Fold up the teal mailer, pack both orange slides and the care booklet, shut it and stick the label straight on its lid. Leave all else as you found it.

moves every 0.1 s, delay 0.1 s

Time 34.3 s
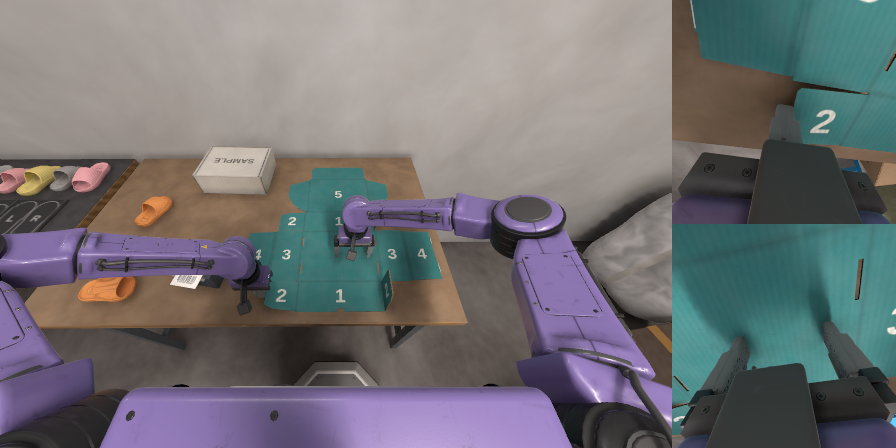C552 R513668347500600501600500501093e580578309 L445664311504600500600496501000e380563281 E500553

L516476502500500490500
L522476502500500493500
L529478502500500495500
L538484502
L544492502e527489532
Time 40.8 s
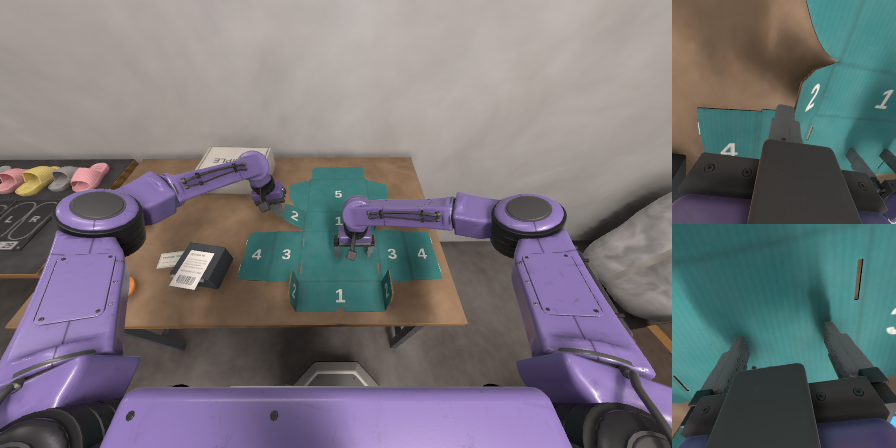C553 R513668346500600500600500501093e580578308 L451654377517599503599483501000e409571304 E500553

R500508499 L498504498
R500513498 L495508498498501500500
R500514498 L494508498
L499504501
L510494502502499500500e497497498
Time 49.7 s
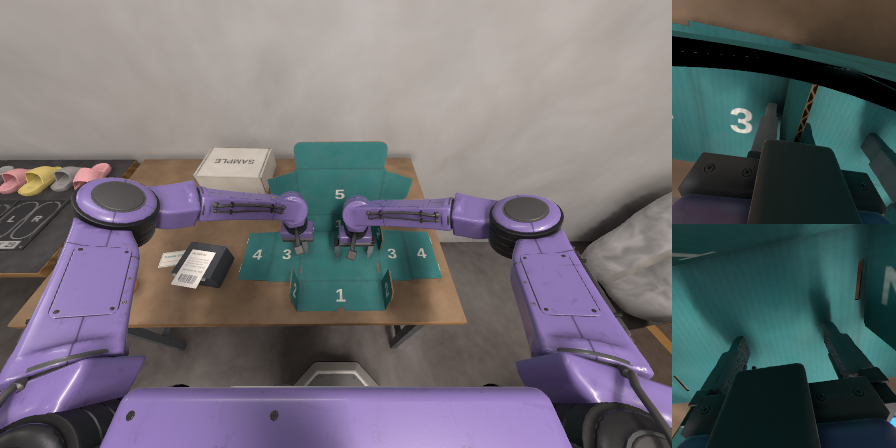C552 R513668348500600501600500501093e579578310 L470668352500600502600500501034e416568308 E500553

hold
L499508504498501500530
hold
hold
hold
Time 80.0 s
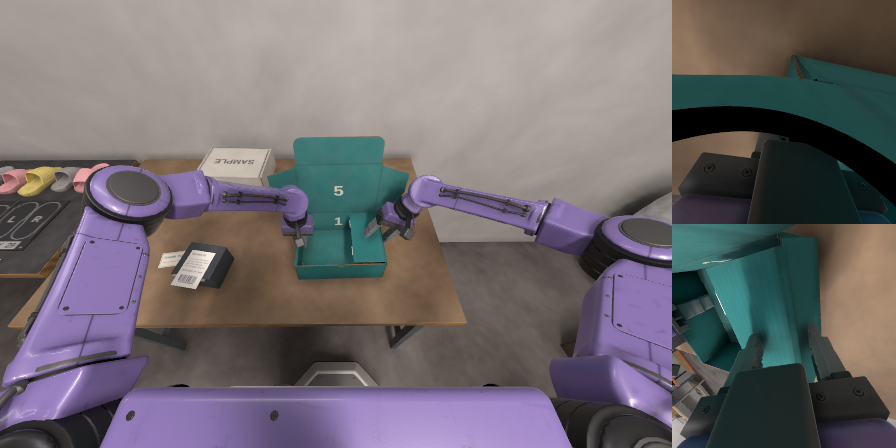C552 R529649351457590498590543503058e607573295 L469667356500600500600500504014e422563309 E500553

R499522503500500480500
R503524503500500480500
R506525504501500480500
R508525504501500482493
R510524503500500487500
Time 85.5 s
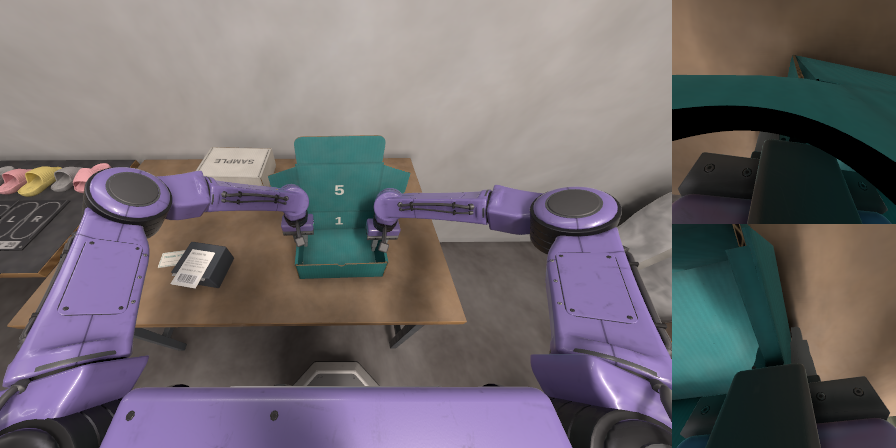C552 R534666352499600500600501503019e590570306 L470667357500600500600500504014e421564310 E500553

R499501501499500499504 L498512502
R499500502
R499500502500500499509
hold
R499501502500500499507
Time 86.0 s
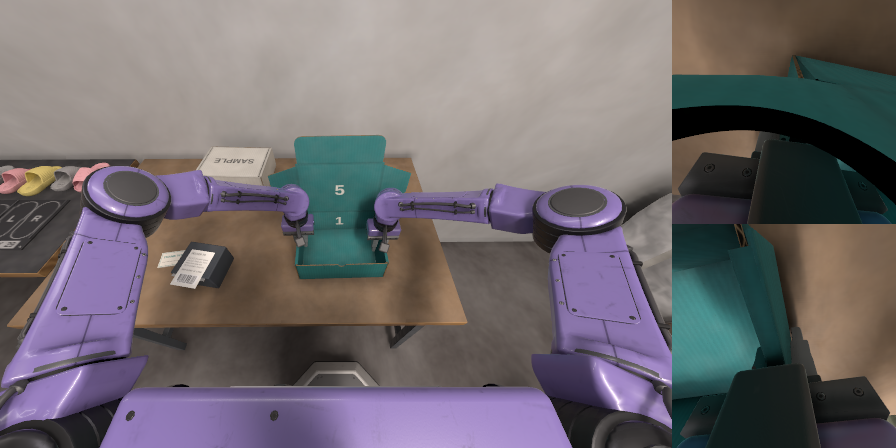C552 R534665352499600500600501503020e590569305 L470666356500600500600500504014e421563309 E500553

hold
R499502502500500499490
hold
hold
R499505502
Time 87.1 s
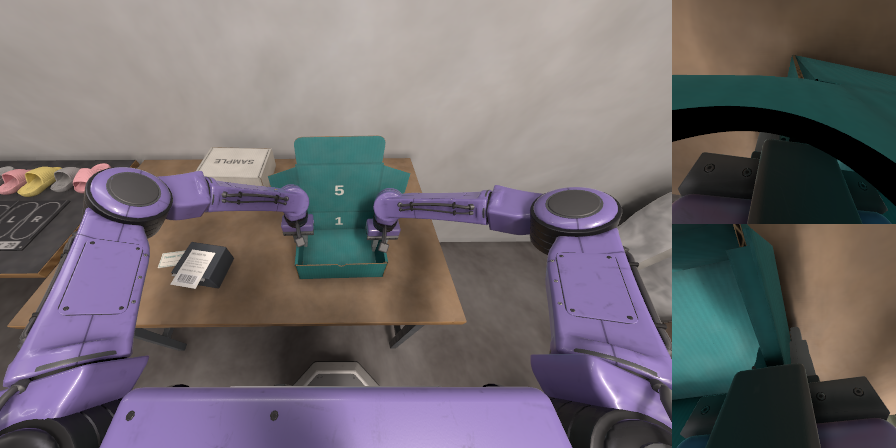C552 R534666353500600500600500503018e590570306 L470667357500600500600500504014e421564310 E500553

R499522502 L498512502
hold
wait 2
R499517501
R499513501
R500508501
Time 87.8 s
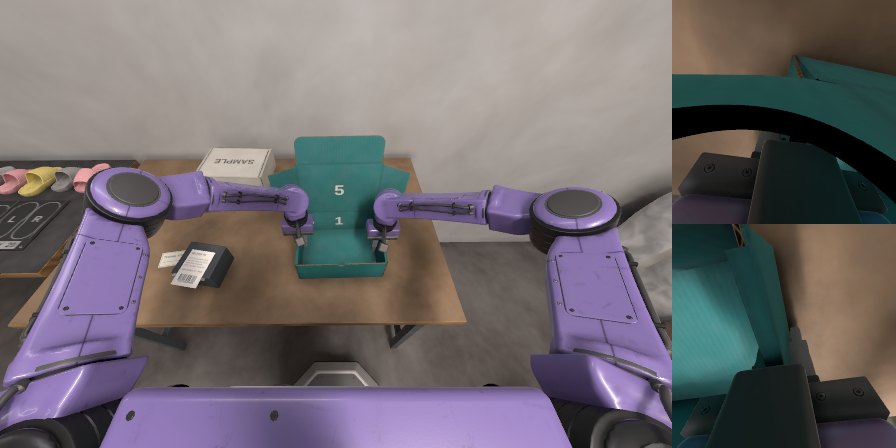C552 R534666353499600501600501503017e590570306 L470667357500600500600500504014e421564310 E500553

R501504501499500499508 L498512502
R501499501
R501495501499500499510
hold
hold
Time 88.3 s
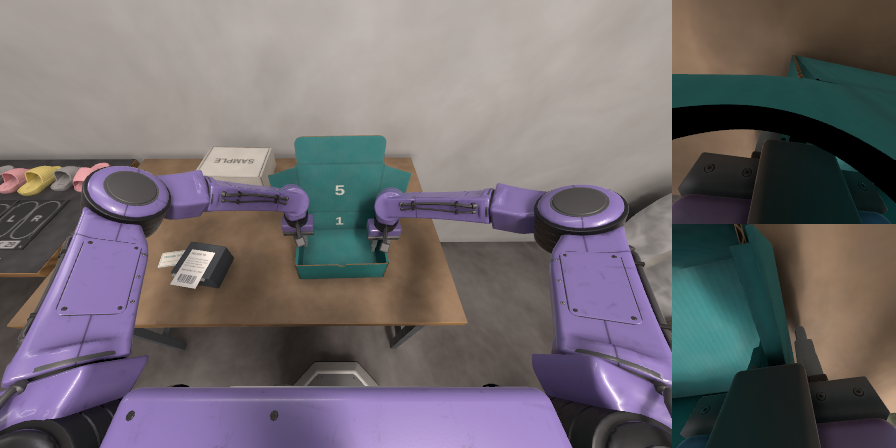C552 R535664351500600500600500503028e590568305 L470666356500600500600500504014e421563309 E500553

R500501503500500500500
hold
R500501503500500500492
R500502502
hold
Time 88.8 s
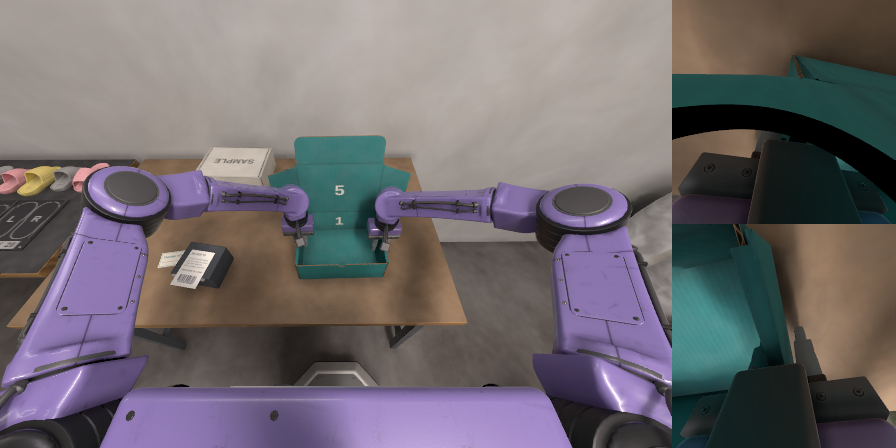C552 R535664351500600500600500503020e591568305 L470667356500600500600500504014e421563309 E500553

R500502502499500500504
R502502502
R504502503
R504502503
hold
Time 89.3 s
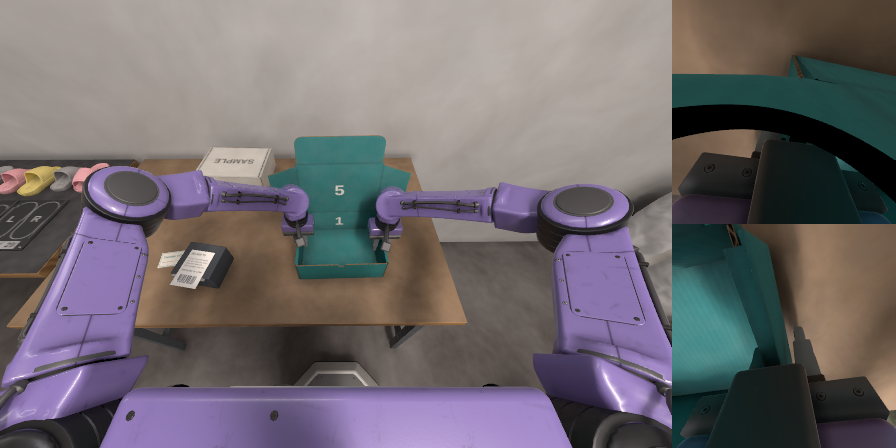C552 R535664351500600500600500503025e591568305 L470667356500600500600500504014e421563309 E500553

hold
R502502503500500500475
hold
hold
hold
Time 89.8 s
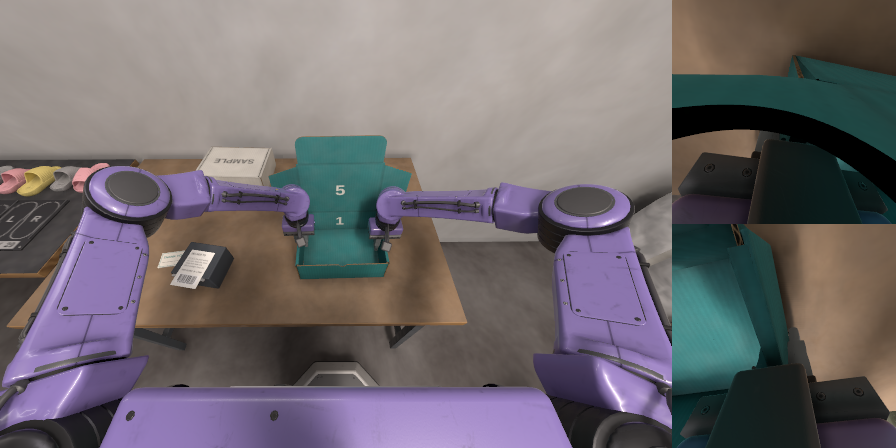C552 R535664351500600500600500503013e591568305 L470667356500600500600500504014e422563309 E500553

hold
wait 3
R502506502e503505499
R502510502e502509500
R502514502
R502518502
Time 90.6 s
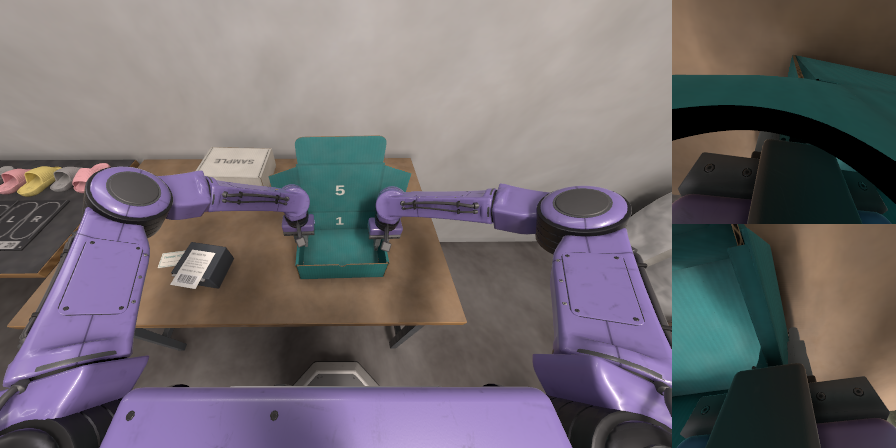C552 R535664352500600500600500503013e591569305 L470667357500600500600500504014e422564309 E500553

R502521502
R502524502 L496512501
hold
R502520501498500500504
hold
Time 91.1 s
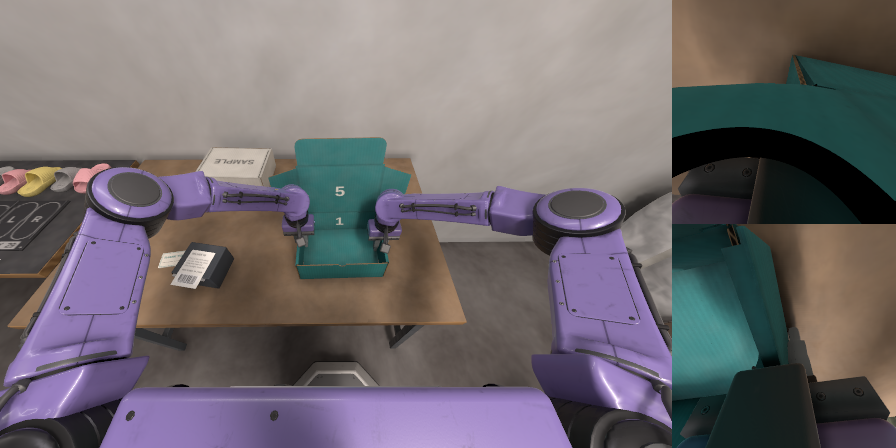C552 R535666353499600501600501503014e591571306 L470667357500600500600500504014e422564310 E500553

hold
hold
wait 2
R501513501 L497509502
R502509501 L499506503
R502505501 L500503504
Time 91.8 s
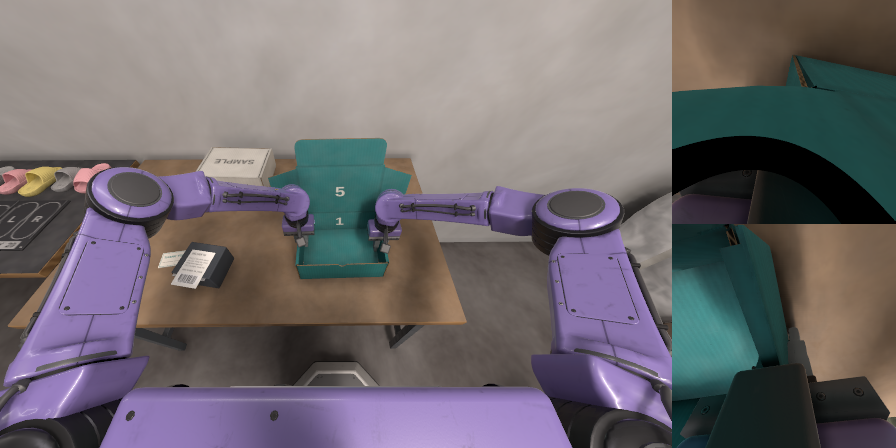C552 R535667352500600501600500503014e591570305 L470667357500600500600500504014e422564309 E500553

R501498501499500500510 L501496504500501500510
R501479502499500500507 L501473504500500500508
R501458501499499500514e508479494 L501448502500500500516e491469491
R500441500e510472491 L499430499e487461487
R502439497e511472489 L493430496500502500500e482464484
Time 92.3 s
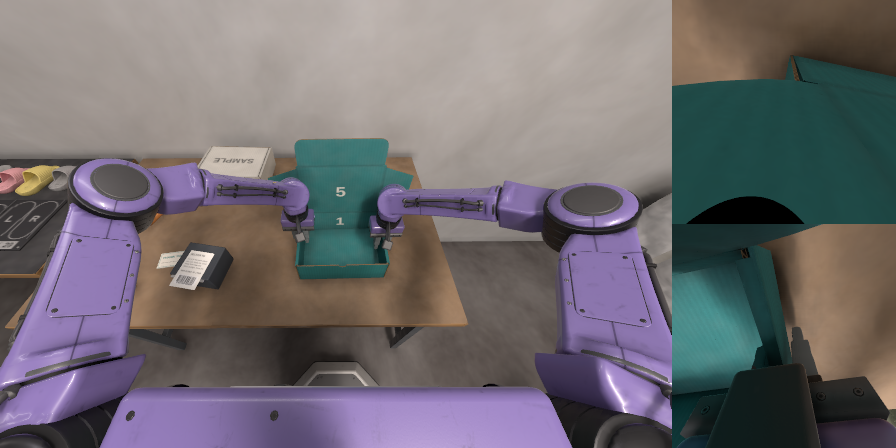C553 R536660351500600500600500503022e593565302 L471658356500600500600500504029e420558305 E500553

R512448494e517475485 L473449492500508500500e469474480
R526461489e526481479 L451473488500515501500e454487476
R541478483e537490472 L434491484499520501500e444498471
R551489478e542498466 L429498482499522500523e443504467
R556497475e543504462 L427501480499522500500e445509463
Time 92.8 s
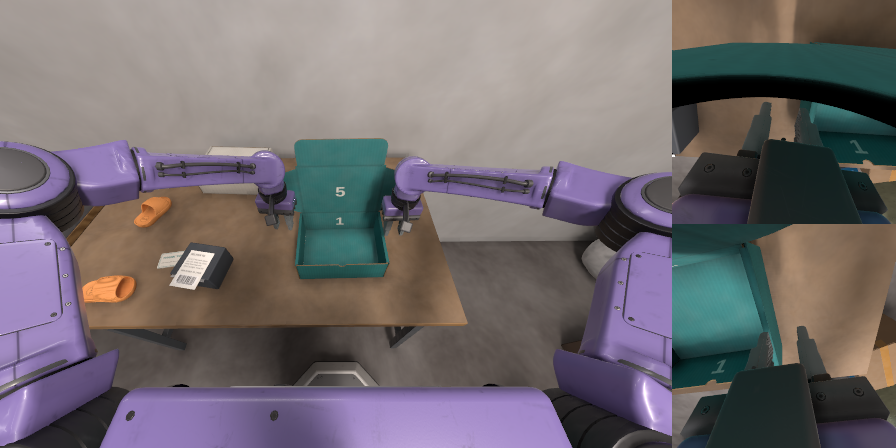C553 R546638347499600500600501504032e607556291 L453638352500600501599500485032e399548293 E500553

R558499475500500499504e541508458 L428502479500522501540e447513460
R558500475e539511456 L428503479500521501521e451517457
R558500475499500499505e536515453 L428503479500521501516e455520454
R557500475 L428505478499522501500e461524454
R557499475 L429504478499522501505e465527451
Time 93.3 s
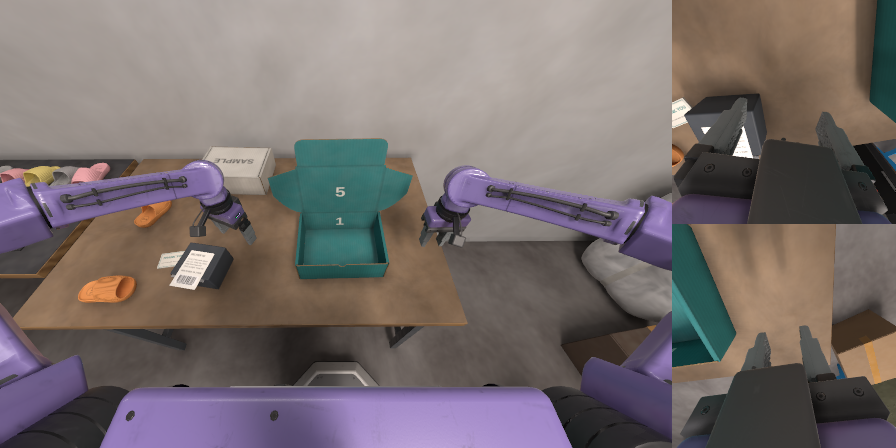C553 R569637337500600500600500504038e622559275 L424638344500600501590500456089e381553277 E500553

R558500475 L428505478499522501500
R558499476499500500505 L428505478499521501500
R558500475 L428506478500522501500
R558499476 L428505477500522501500
R558500475 L428505477500522501500
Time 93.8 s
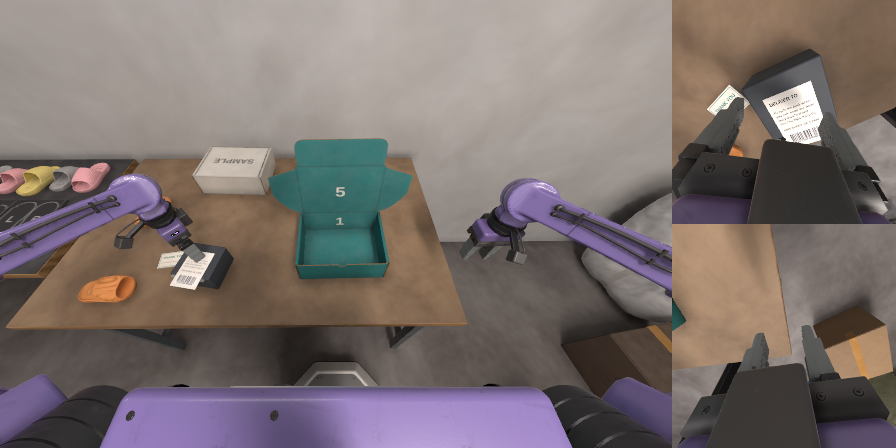C553 R595636326499600500600501504043e632571251 L392640334501600500570500429094e368566256 E500553

R558500475500501499505 L428505477499521501500
R558500475 L428505478499521501500
R558500476 L428505478499522501500
R558499476499500499500 L428505477500522501500
R558499475499500499510 L429507477500522501500
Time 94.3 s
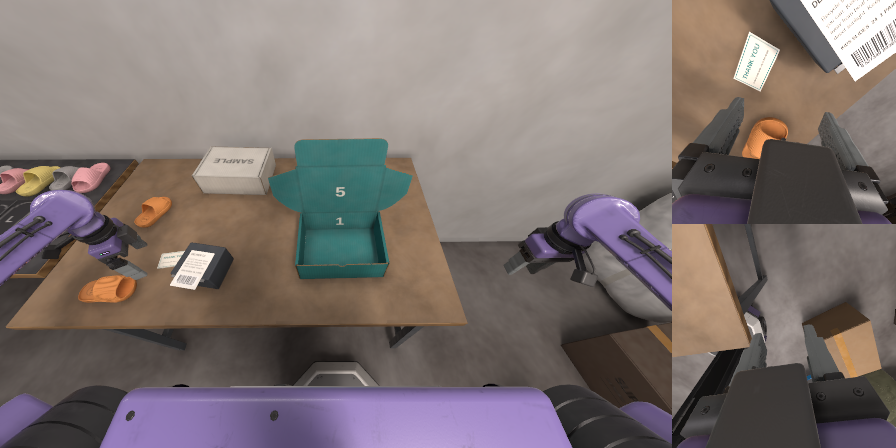C553 R621635315499600500600501503048e633585232 L360642324501600500542500409094e365579241 E500553

R558499475 L432517478500522501500
R555499476 L439526481499521501500
R539500484 L459523487499514502500
hold
R506501498
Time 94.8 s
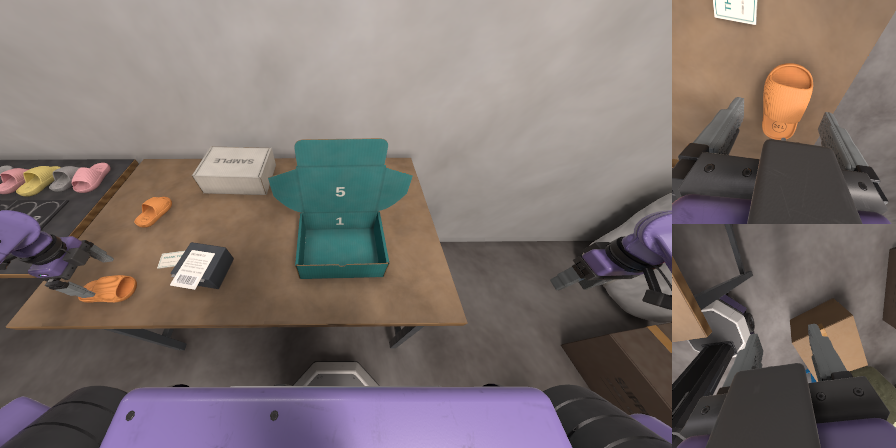C553 R646634305499600500600501503058e630591223 L332649315501600500511500401094e365580240 E500553

hold
L499500500500500500500
hold
hold
hold
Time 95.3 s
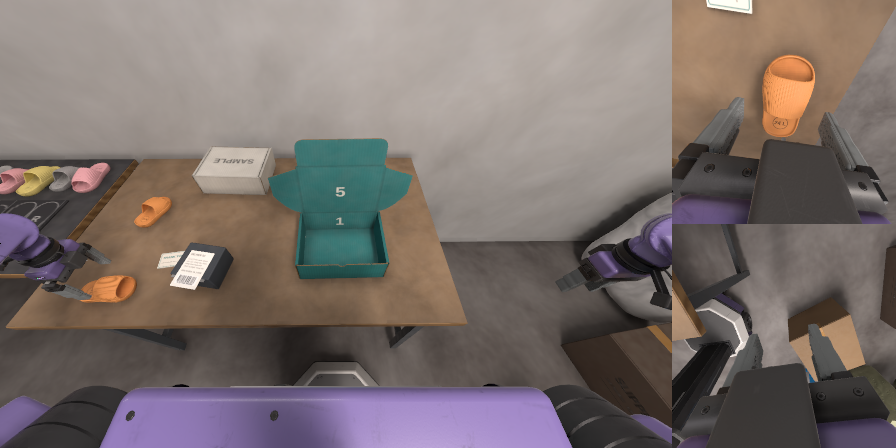C553 R646634305500600500600500503058e630591223 L331650315500600500511500401094e365580240 E500553

hold
R500500499 L500500499
R500499497 L500499498
L500499497
R500499498
hold
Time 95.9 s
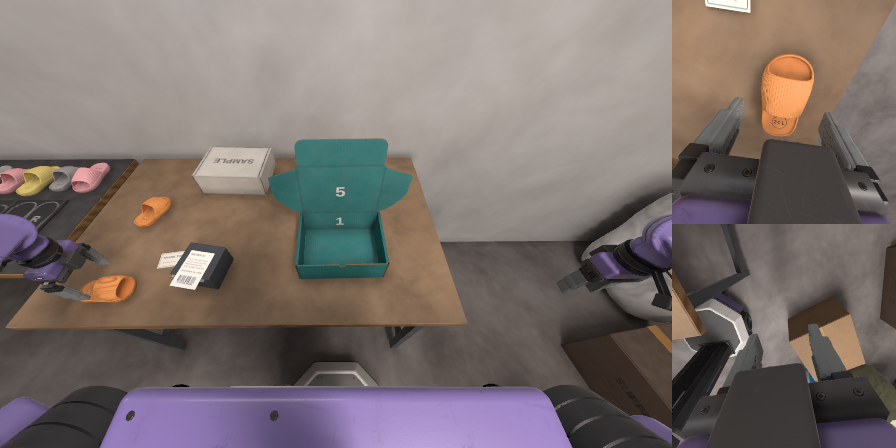C553 R646634304500600500600500503058e630591223 L331649314500600500510500401094e365581239 E500553

hold
L500503501
L502517500500502500500
L504532499500503500500
L504542499
L502540500
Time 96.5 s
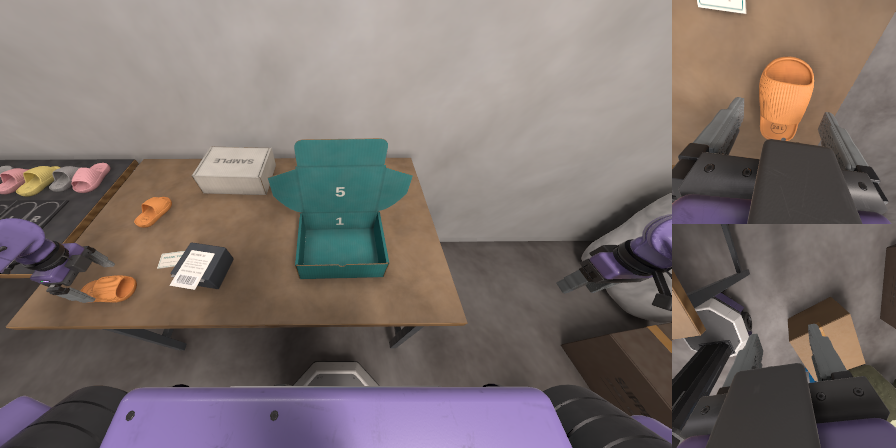C553 R646634304500600500600500503058e630591223 L332655314500600500509500400094e365580240 E500553

L501532500
L500522500
L500512500
hold
hold
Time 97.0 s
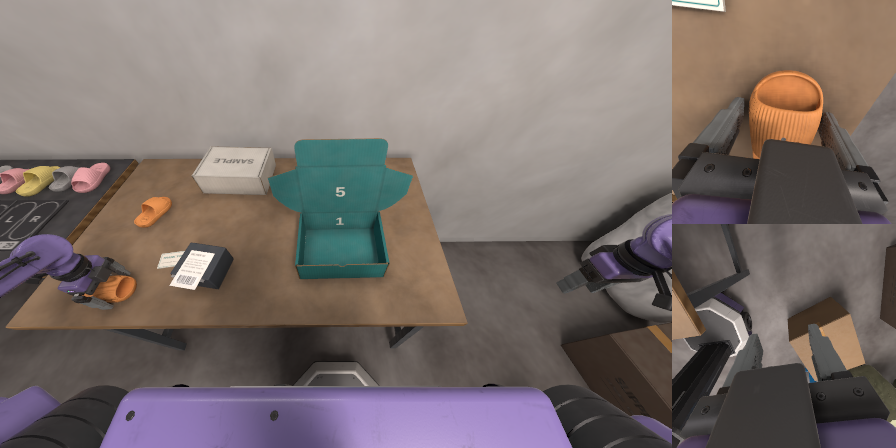C553 R646634304500600500600500503058e630591222 L332668314500600500508500400094e366575247 E500553

hold
L500499500500501500483
hold
hold
hold
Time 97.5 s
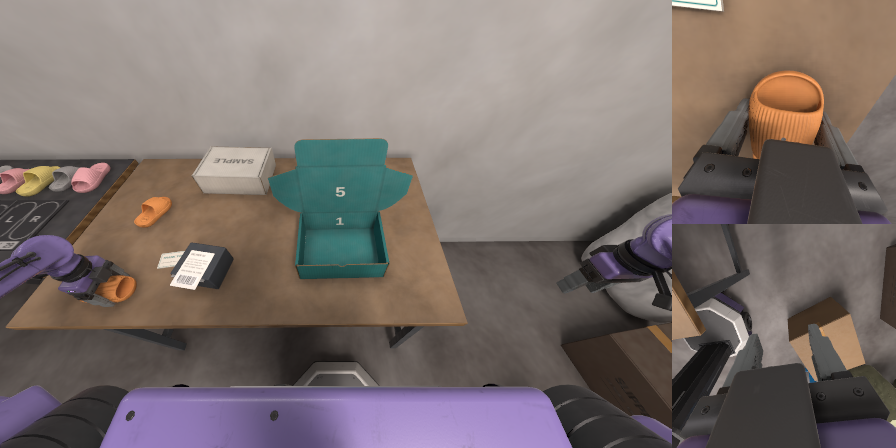C553 R646634304500600500600500503058e630591222 L332668314500600500507500400078e366575247 E500553

L500500500500499500490
L500500500500499500490
L500500500500500500490
L500500500500500500490
L500492500500500500490
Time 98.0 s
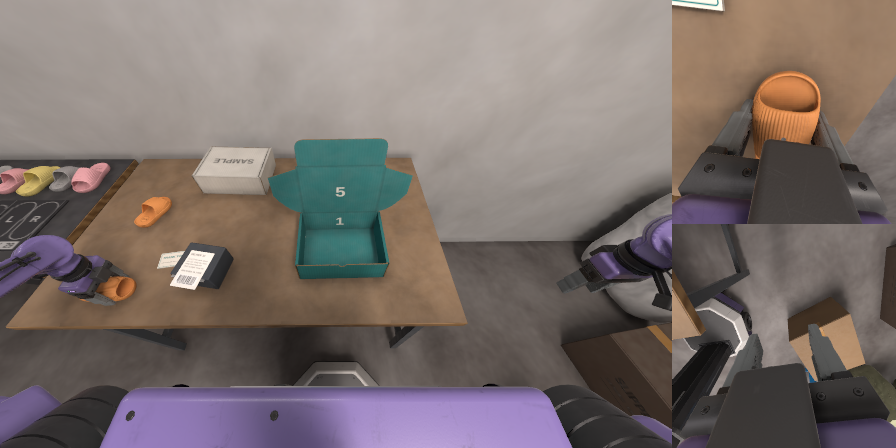C553 R646634304500600500600500503058e630591223 L332668314500600500508500400069e366575247 E500553

L500479500
L500466500
R501500499 L500460499500500500493
L500466499
L500480499500500500500
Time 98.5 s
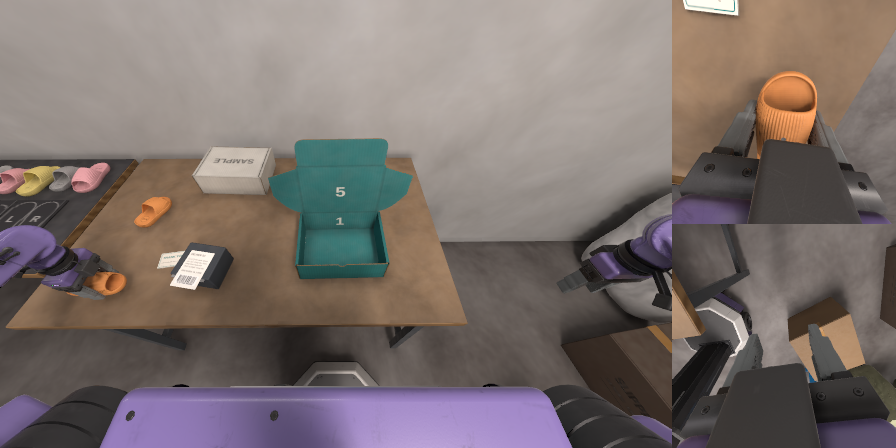C553 R646634304500600500600500503058e630591223 L332656314500600500508500400062e365580240 E500553

hold
L500499500
L500500500500500500496
L500499500500500500490
R500500500 L506488503500497500500
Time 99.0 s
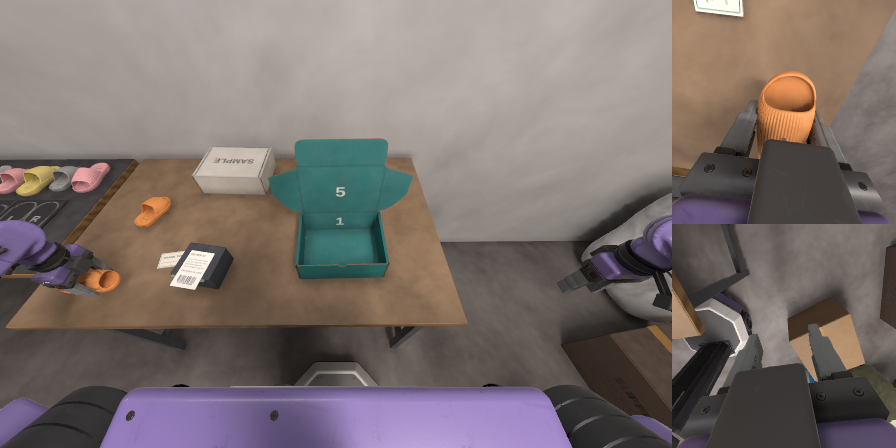C553 R646634304500600500600500503058e630591222 L332653314500600500508500400059e366582238 E500553

L517468509500491500500
L518467510500491500503
hold
L503495501
hold
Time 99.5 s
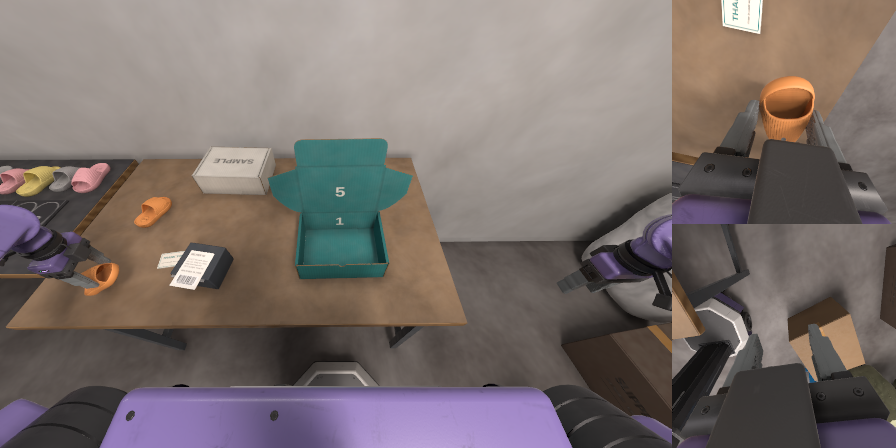C553 R646634304500600500600500503058e630591223 L337644317500600500516500401060e365582238 E500553

hold
hold
L505509504500493500500
L509519507500486500500
L512528510500482500500
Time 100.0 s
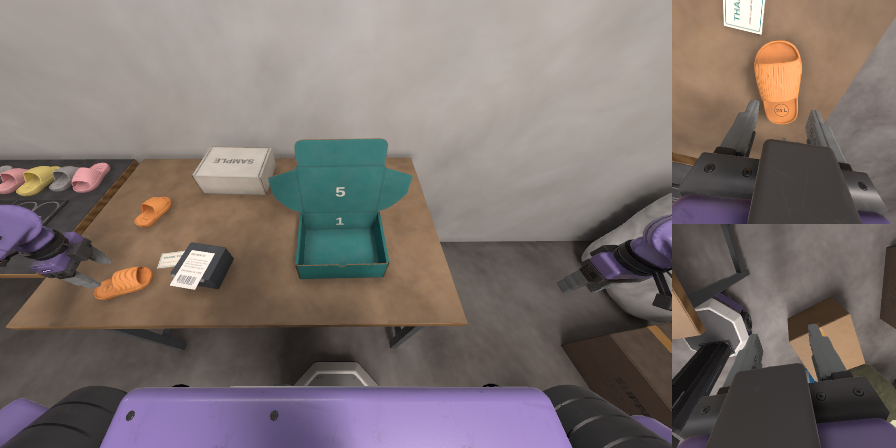C553 R646634304500600500600500503058e630591223 L338646317500600500521500402060e365581238 E500553

L511531510500483500517
L508538507500489500500
L504543503500494500517
L501540501
L500531500
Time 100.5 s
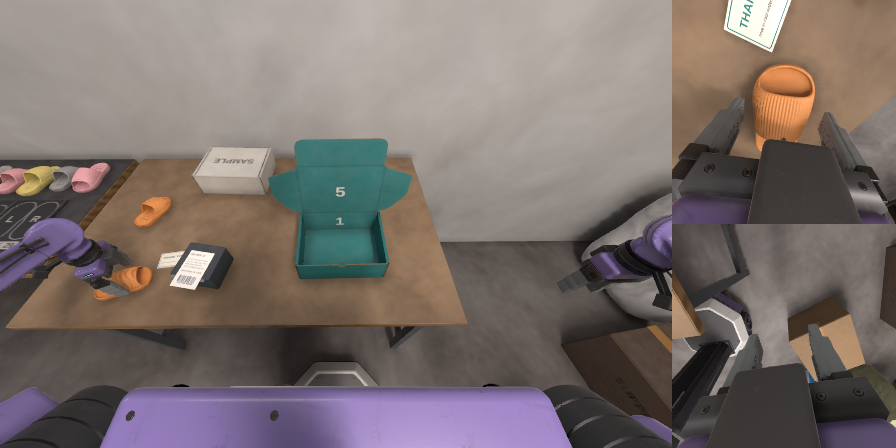C553 R646634304500600500600500503058e630591222 L342662320500600499540499408094e365575246 E500553

L500517500
L500507500
hold
hold
hold
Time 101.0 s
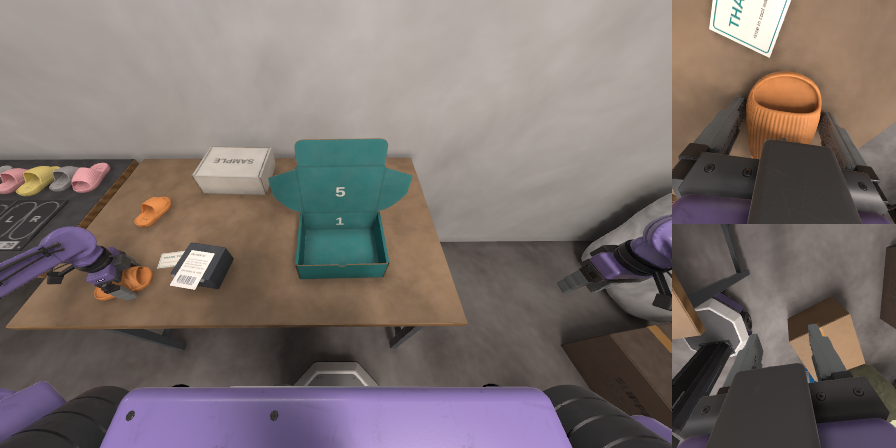C553 R646634304500600500600500503058e630591223 L342668321500600500540500408094e366573251 E500553

L500500500500500500481
hold
hold
hold
L500500500500500500490
L500500500500500500490
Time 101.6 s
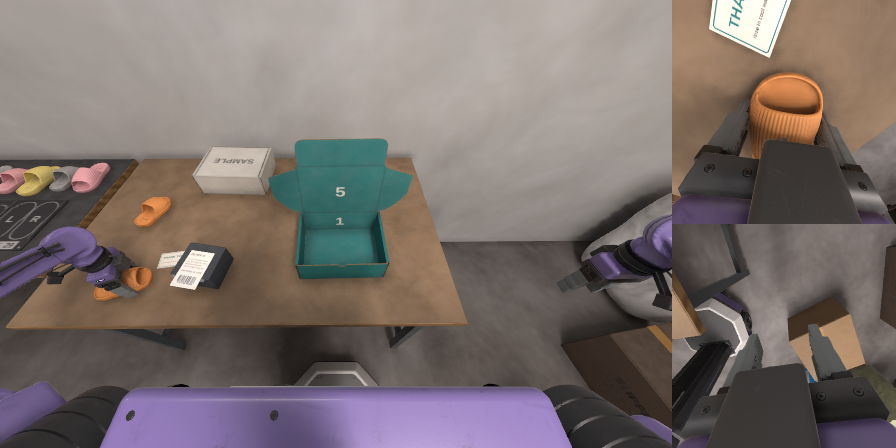C553 R646634304500600500600500503058e630591222 L342668321500600500540500408075e366573251 E500553

L500500500500500500490
L500500500500500500490
L500500500500500500490
L500500500500500500490
L500500500500500500490
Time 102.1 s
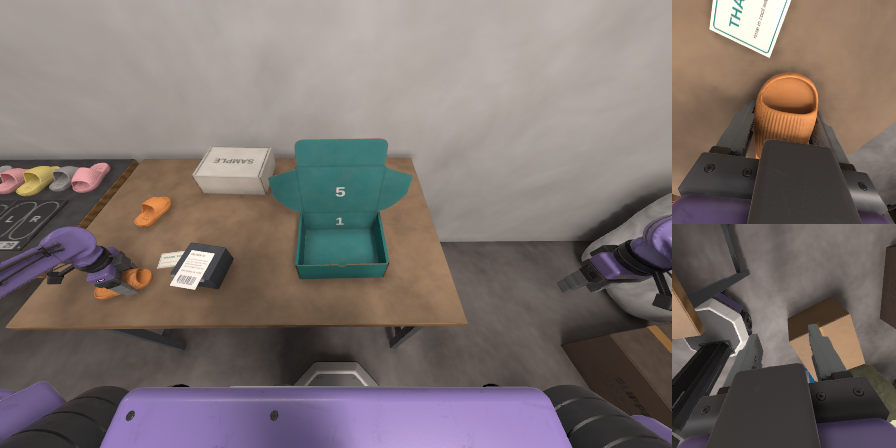C553 R646634304500600500600500503058e630591222 L342668321500600500540500408065e366573251 E500553

hold
L500500500500500500490
L500500500500500500490
L500492500500500500490
L500478500500500499490
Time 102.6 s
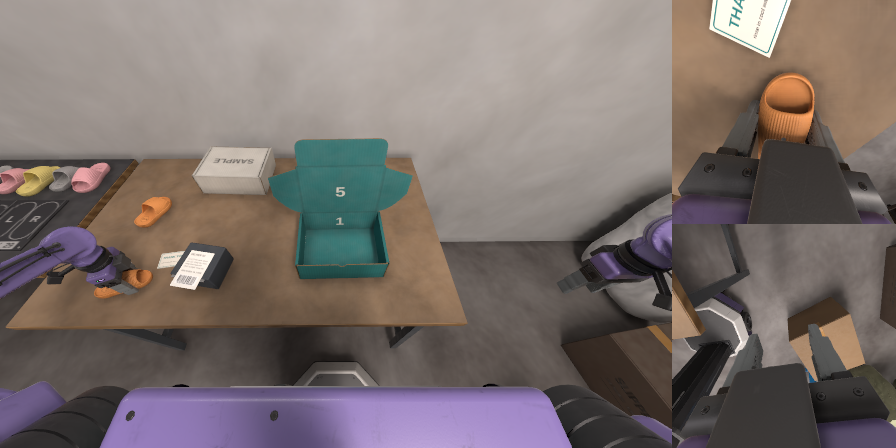C553 R646634304500600500600500503058e630591222 L342668321500600500540500408056e366573251 E500553

L500465500
L500459499
L500466499
L500480500
L500494500500500501490
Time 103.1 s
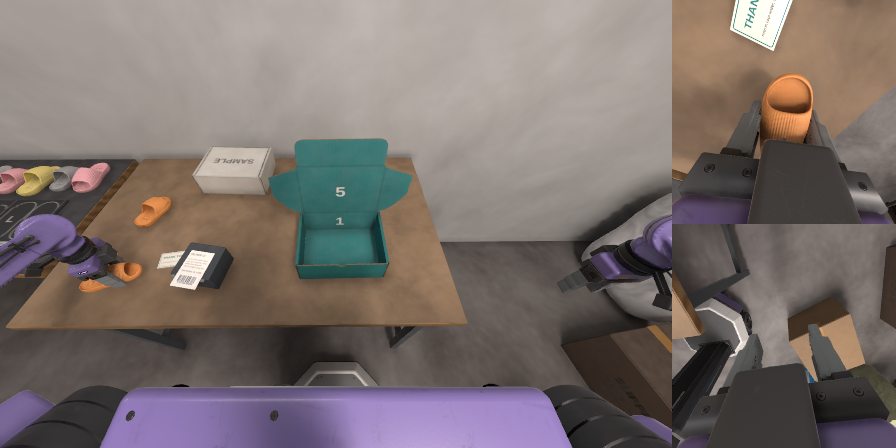C553 R646634304500600500600500503058e630591223 L342655321501600500540500408052e365577243 E500553

hold
hold
hold
L511478505500495499500
L525459511500490499500
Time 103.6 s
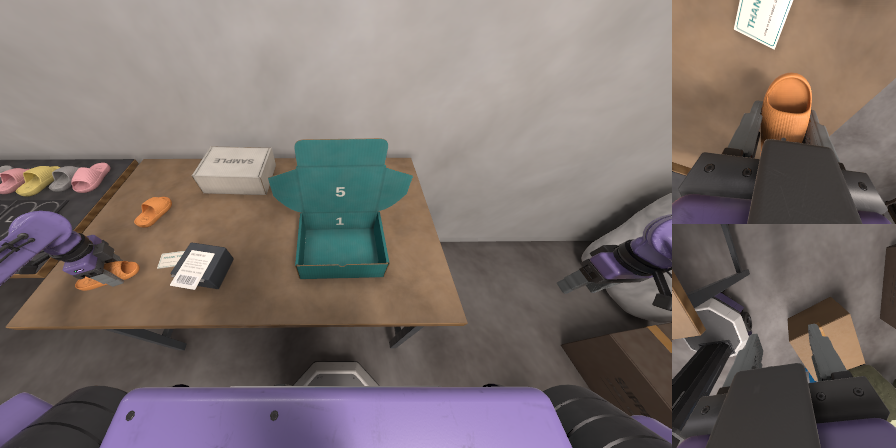C553 R646634304500600500600500503058e630591222 L342653320500600500540500408050e365578242 E500553

L545459515500486500500
L560476514499486500500
L570491514499486500500
L573496514500487499500
L574498513500486499500
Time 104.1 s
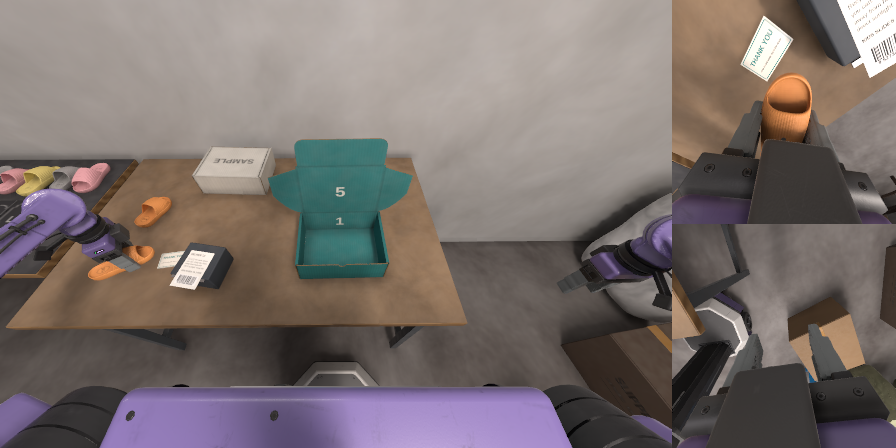C553 R646634304500600500600500503058e630591223 L361641326499600500556500417050e365577243 E500553

L574498513500486499500
L574498513500486499500
L574498513500487499500
L575499513500487499500
L575498513500487499500e522469545
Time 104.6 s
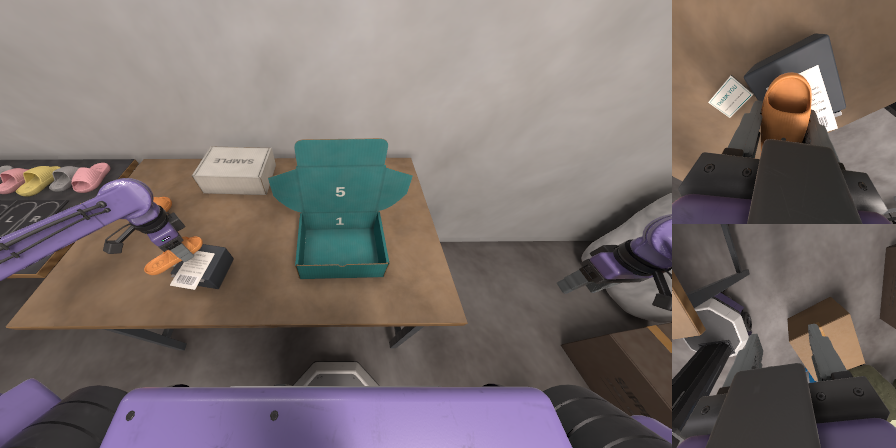C553 R646634304500600500600500503058e630591222 L394640332499600500572500431050e368565256 E500553

L575498513500486499500e527473547
L575498512500486499500
L574498513500486499500
L574498513501487499500
L574498513501487499500e547483543
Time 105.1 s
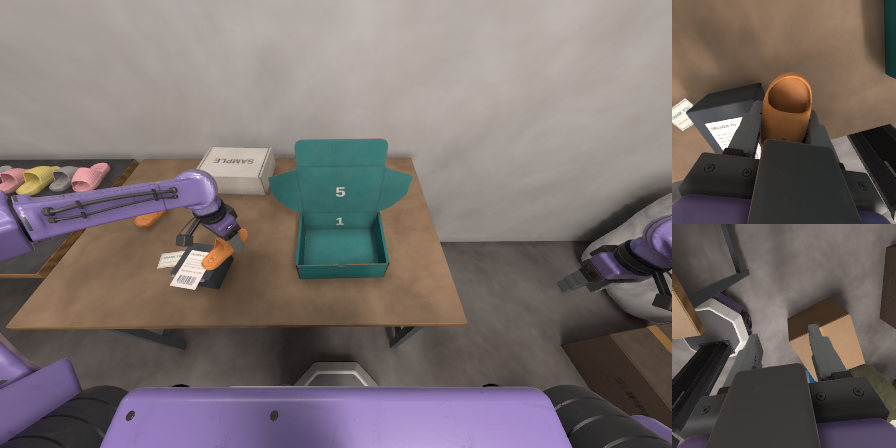C553 R646634304500600500600500503058e630591222 L431639339499600499587500450050e385549281 E500553

L575498513501487499500e550488540
L575498513500486499500e554492538
L575498513500486499500e557493534
L575498513500486499500e559497530
L575498513501487499500e561500525
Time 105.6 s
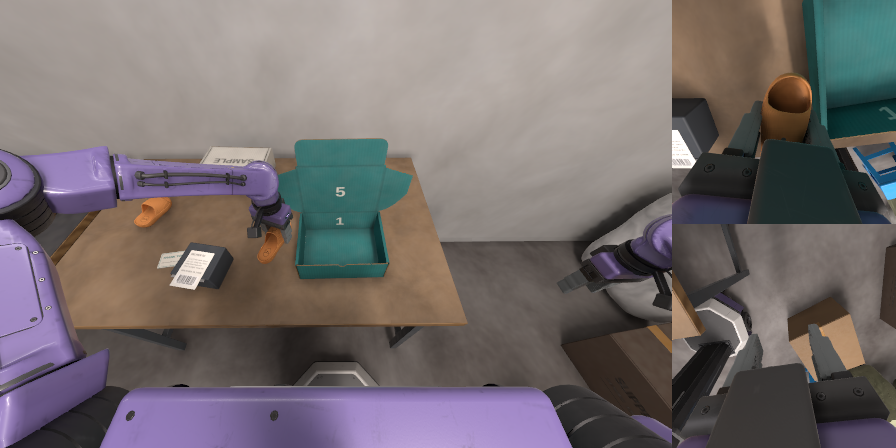C553 R646634304500600500600500503058e630591222 L461639344499600499595500467050e405545295 E500553

L574498513501487499500e562504521
L574498513501486499500e564507517
L575497513500486499500e565512513
L574499513500486499500e566516508
L569508512501488499500e563523505
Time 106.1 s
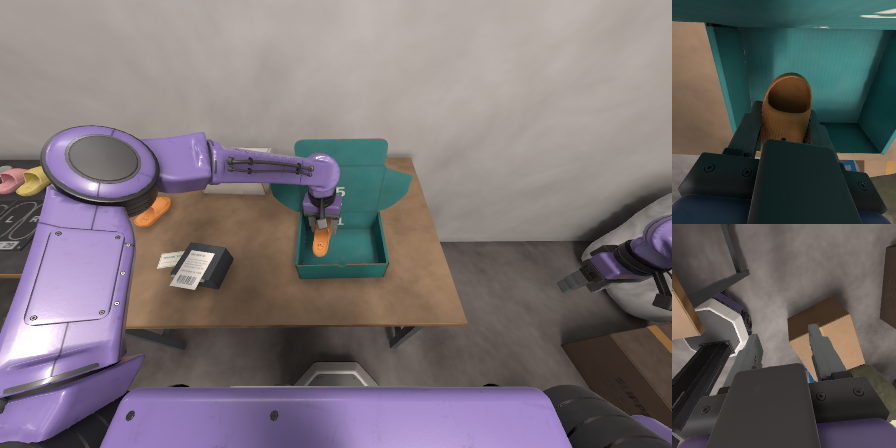C553 R646634304500600500600500503058e630591222 L494638350499600499599500488050e433547305 E500553

L559519510501489499500e558530503
L540535507501493499500e541535502
L520548504e526537503
L506556501e514538504
L501555501
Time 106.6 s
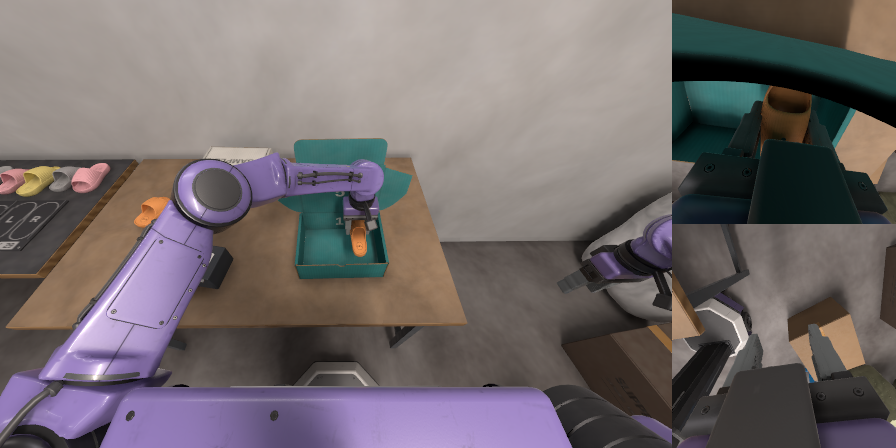C553 R646634304500600500600500503058e630591222 L516648354500600499600500502050e455561307 E500553

L500545500
L501530500
L501515500
L500506500
hold
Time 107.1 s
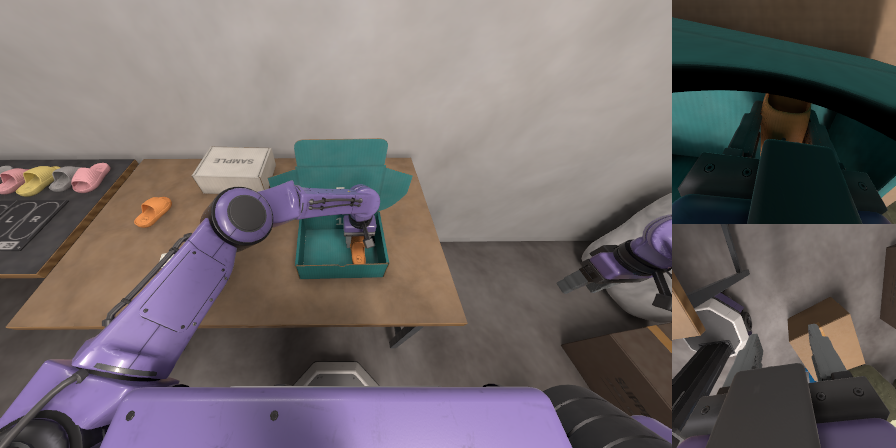C553 R646634304500600500600500503058e630591222 L517667354500600500600500502050e459573307 E500553

L499500500500500500536
hold
hold
hold
hold
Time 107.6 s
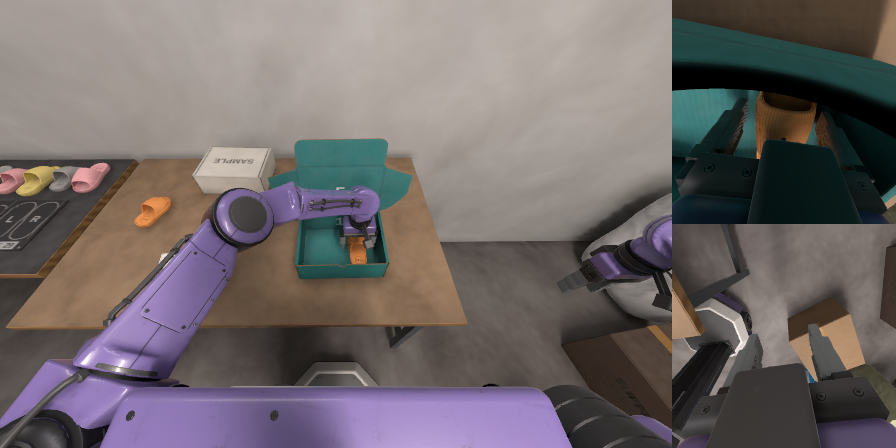C553 R646634304500600500600500503058e630591222 L517667354500600500600500502086e459573307 E500553

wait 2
L500474498
L499449495
L495430492e481448499
L488432489e475450496
L468449488e462455496
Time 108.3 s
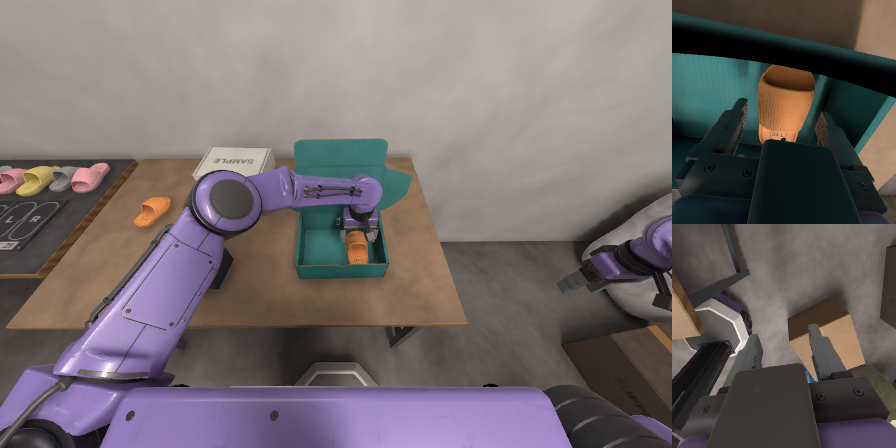C553 R646634304500600499600500503058e630591222 L516653353500600500600500503086e456561307 E500553

L448470487e450462495
L433488486e441469493
L428496486e439477490
L427500485e440483487
L428500485e441487484
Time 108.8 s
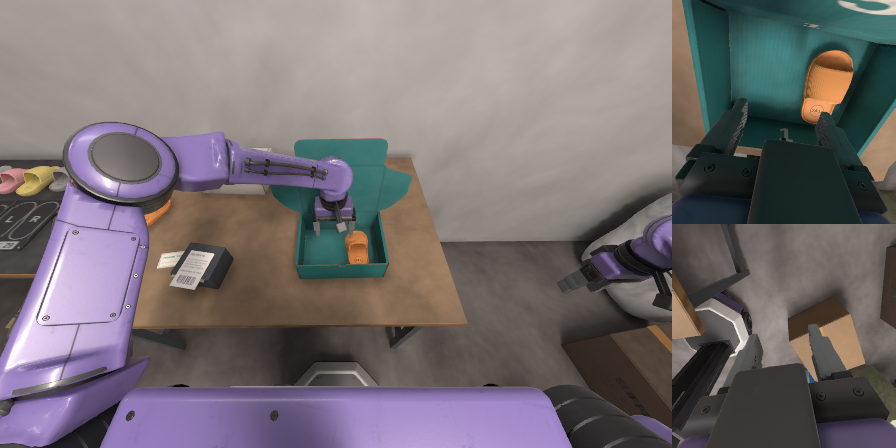C553 R646634304500600500600500503058e630591222 L491639347501600501600499502086e429543302 E500553

L427500485499501501500e442490480
L427500485499501501503e443493476
L426501485e444497472
L427501485e445501468
L427501485e447504465
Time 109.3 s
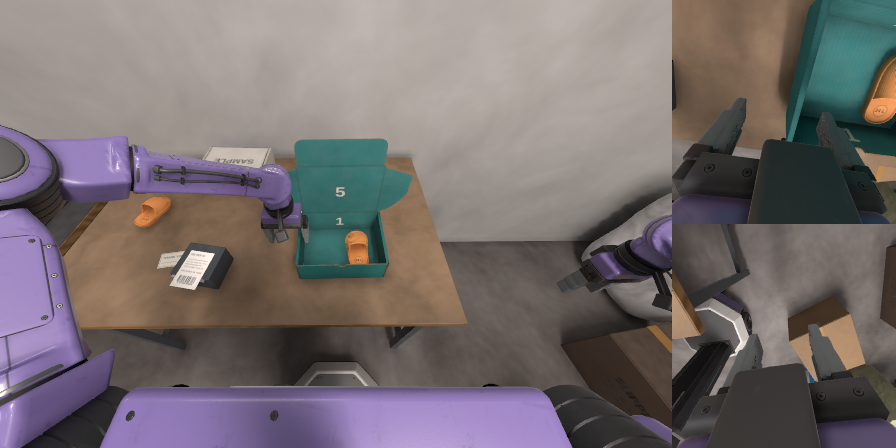C553 R646634304500600500600500503058e630591222 L459639341501600500600499502089e402540291 E500553

L427501485500501501500e449507461
L427501486e451511458
L427501486e454516455
L427501486e458520453
L427501485499501500500e462524452
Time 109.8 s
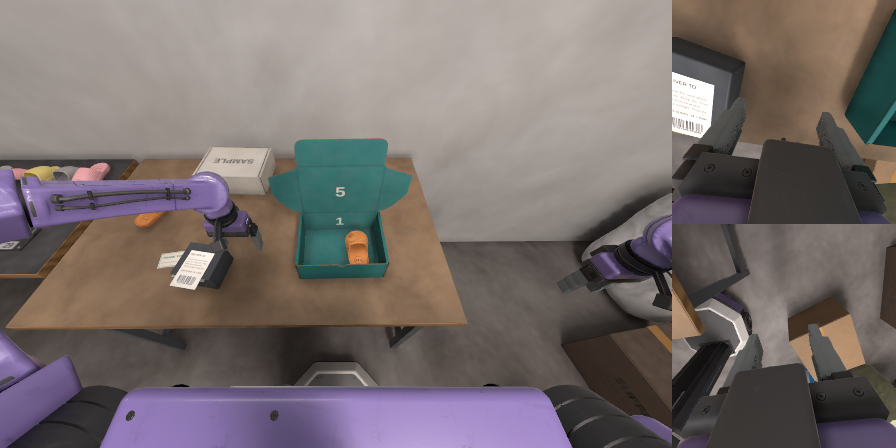C553 R646634304500600500600500503058e630591222 L426639334500600501600500501089e380546271 E500553

L427500485e466529451
L427500486e470536450
L427501486e474550450
L428501486499501501503e478572452
L429502486e488579458
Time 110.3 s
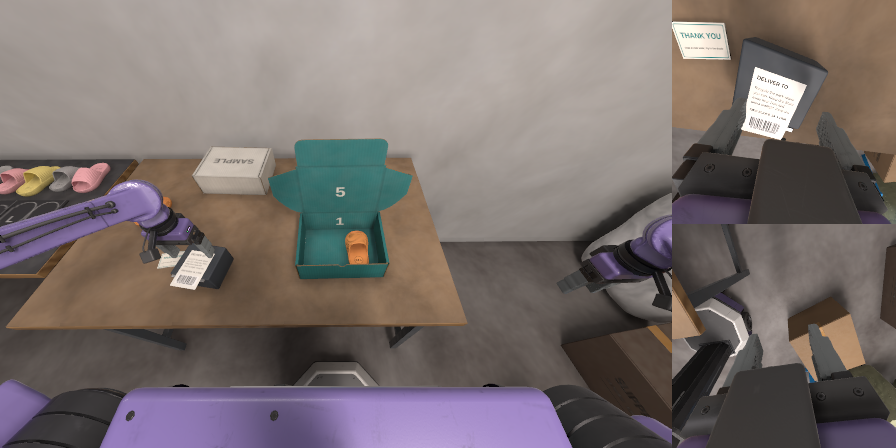C553 R646634304500600500600500503058e630591223 L393639328501600501600499500089e366566248 E500553

L428502485e497565467
L426503484e501537476
L426502484e502520482
L426501484
L426500485
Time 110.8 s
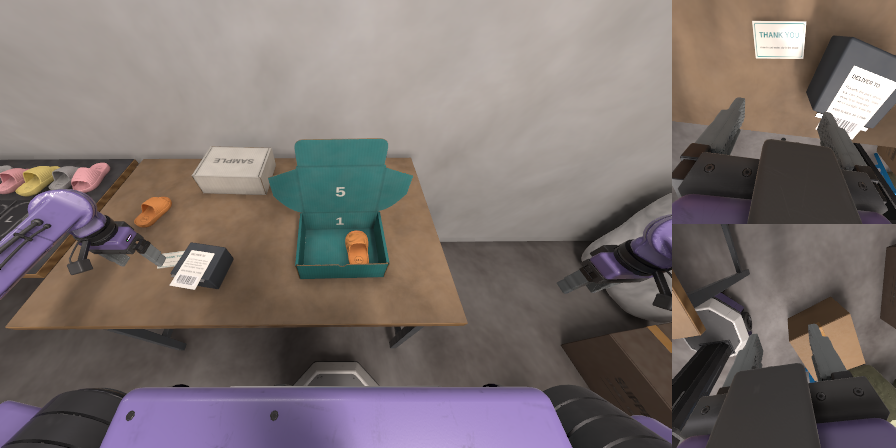C553 R646634304500600500600500503058e630591222 L361639322502600500600498499092e366586238 E500553

L426500485500501502500
L427500486
L428501486500501501500
L432501487
L452499491
